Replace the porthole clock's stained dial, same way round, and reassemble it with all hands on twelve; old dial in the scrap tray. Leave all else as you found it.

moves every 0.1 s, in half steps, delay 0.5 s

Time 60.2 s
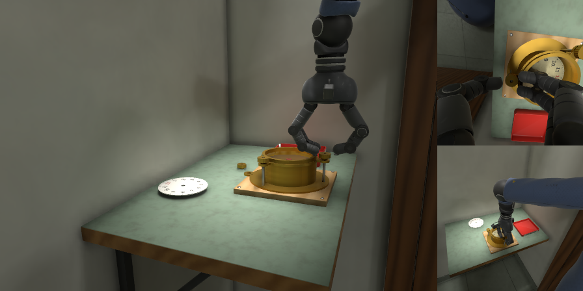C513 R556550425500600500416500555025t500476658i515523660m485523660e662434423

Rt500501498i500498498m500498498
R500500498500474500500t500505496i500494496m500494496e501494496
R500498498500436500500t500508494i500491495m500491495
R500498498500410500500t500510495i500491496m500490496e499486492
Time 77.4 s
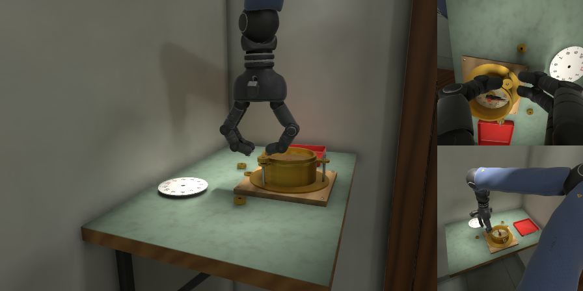C513 R519547420500600500411500546026t500475659i515523660m485524660e627438427

hold
hold
hold
R500508498e498500500
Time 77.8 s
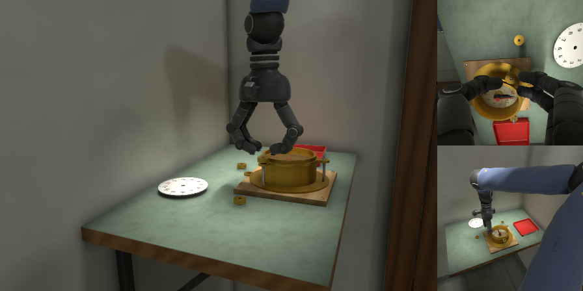C513 R521547422500600500416500555026t500475659i515523660m485524660e628435426

R500514498e497494496
R499514496e495490493
R498508498t500505500i500495500m500496500e495488491
R498502498t500506500m500495500e499492496
Ri500495500m500495500
Rt500503500i500495500m500495500
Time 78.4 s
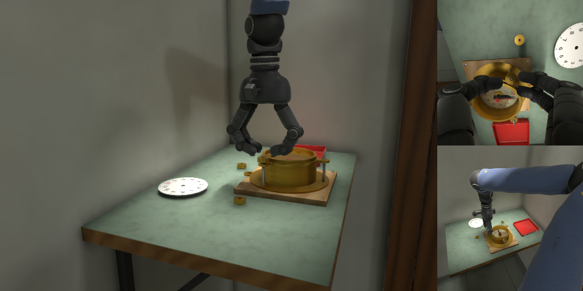C513 R521549422500600500416500555026t500475659i515523660m485524660e628434425

Rt500503500i500495500m500495500
Ri500500499m500501500
Rt500503497i500496497m500497498
R501500496500492500500t500507494i500493495m500493496
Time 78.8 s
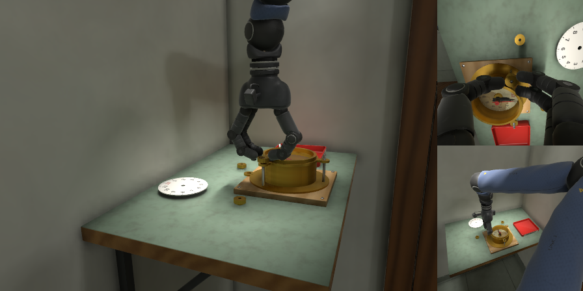C513 R521550422500600500416500555016t500481659i515519660m485519660e627431424

R500498498500458500500t500510493i500489494m500489495
R500498498500422500500i500489495e496482487
R500498498500404498500t500511494
R501498496500400498500e492474481
R501498496500396500500i500489495
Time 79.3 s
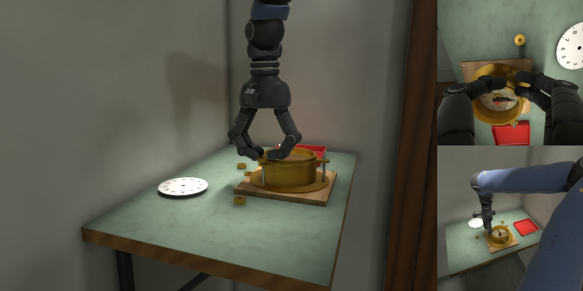C513 R521551422500600500413500550014t500481659i515518660m485518660e627432424

R501498496500398500500e494474481
R501498496500398500500
R501498496500396498500e489472478
R501498496500396500500
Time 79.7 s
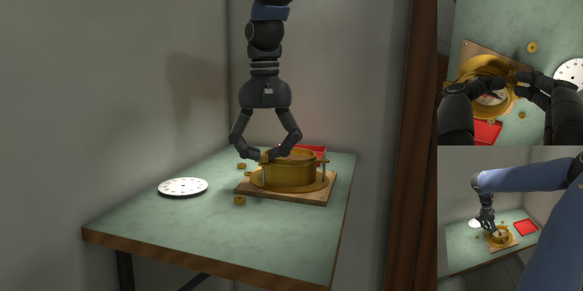C513 R521550423500600500400500493014t500481659i515518660m485518660e626427420

R501500496500400500500e489474476
R501500496500398500500
R501500496502398500500e485472474
R501500496500398500500
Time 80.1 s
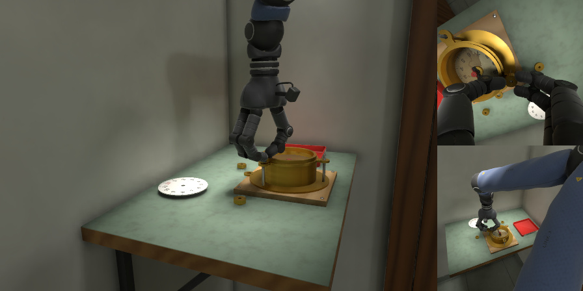C513 R521550423500600500431500427014t500481659i515517661m485518660e625421416

R501500496500398498500
R501500496500398498500e483474474
R501500496500398500500
R501500496500398500500e482474469
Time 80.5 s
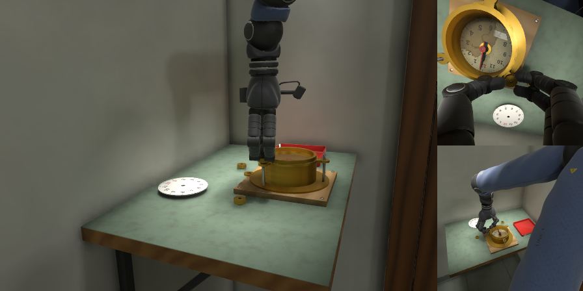C513 R521550423500600500497500400014t500481659i515517661m485517660e622415410

R501500496500398500500
R501500494500398500500e478476469
R501500494500398500500
R501500494500398500500e474476466
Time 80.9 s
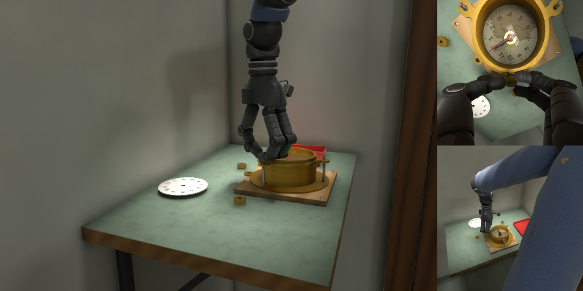C513 R521550423500600500565500424014t500481659i515517661m485517660e619409405

R501500494500398498500
R501500494502398498500
R501502494500398500500e474480466
R501502494500398500500
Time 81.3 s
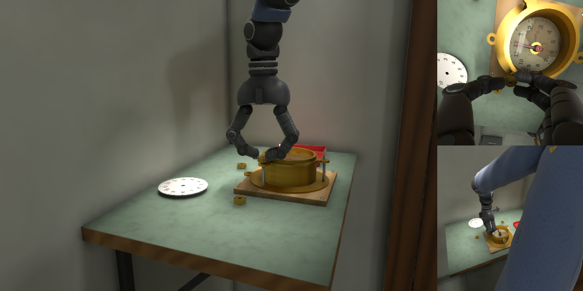C513 R521550423500600500599500487014t500480659i515517660m485517660e615403398

R501502494500398500500
R501502494500398500500e470484464
R501502494500406500500t500509495i500492496m500493496
R501502494500438500500t500503499i500497499m500497499e486496486
